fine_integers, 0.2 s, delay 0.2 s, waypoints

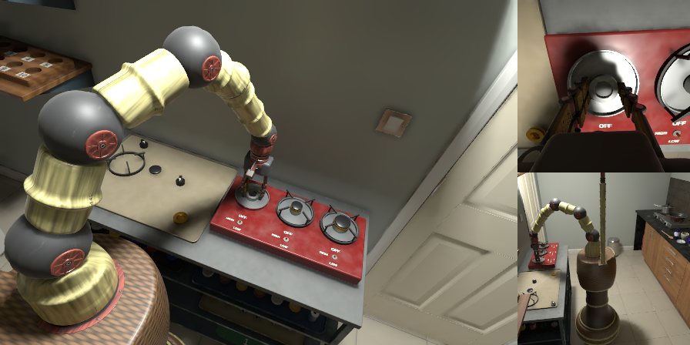R 594 -251 91, 0 0 -100, -4 -100 0, 50. Base. Camera -166 -377 912, 72 11 -68, 28 -95 14
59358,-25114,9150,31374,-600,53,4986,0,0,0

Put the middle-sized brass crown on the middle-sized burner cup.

59327,-25148,9114,31419,-693,166,6303,-5,-74,0
